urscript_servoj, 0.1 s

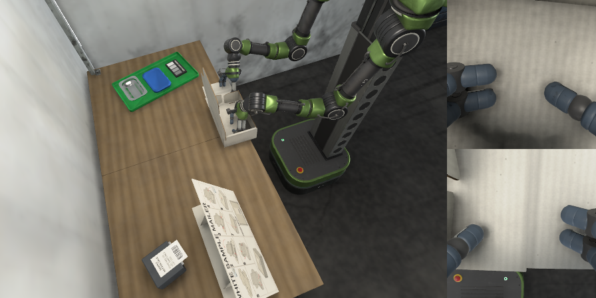R joints 8 4 106 42 -99 79, 547 -207 25, 35 -1 -94, 11 -99 4, 67, tips 0 -43 143, 12 41 142, -12 41 143. L joints -18 10 95 28 -73 98, 597 30 8, 43 8 -90, 1 -100 -8, 38, tips 0 27 129, 12 -28 131, -12 -28 131. Torso joints 632. Base. Camera 856 775 1114, -13 -50 -86, -94 34 -5
servoj([0.1372, 0.0778, 1.8484, 0.7254, -1.7309, 1.3839]) # right
rq_move(119) # right
set_thumb([0.000, -0.043, 0.143]) # right
set_index([0.012, 0.041, 0.142]) # right
set_middle([-0.012, 0.041, 0.143]) # right
servoj([-0.3155, 0.1736, 1.6593, 0.4890, -1.2762, 1.7047]) # left
rq_move(178) # left
set_thumb([0.000, 0.027, 0.129]) # left
set_index([0.012, -0.028, 0.131]) # left
set_middle([-0.012, -0.028, 0.131]) # left
set_torso([0.632])
set_base([0.000, 0.000, 0.0000])

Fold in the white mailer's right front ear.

servoj([0.0440, 0.1666, 1.7717, 0.7095, -1.7575, 1.5223]) # right
rq_move(106) # right
set_thumb([0.000, -0.048, 0.148]) # right
set_index([0.012, 0.043, 0.146]) # right
set_middle([-0.012, 0.044, 0.147]) # right
servoj([-0.3181, 0.1728, 1.6354, 0.4792, -1.2637, 1.7005]) # left
rq_move(166) # left
set_thumb([0.000, 0.034, 0.133]) # left
set_middle([-0.012, -0.026, 0.132]) # left
set_base([0.000, 0.000, 0.0004])
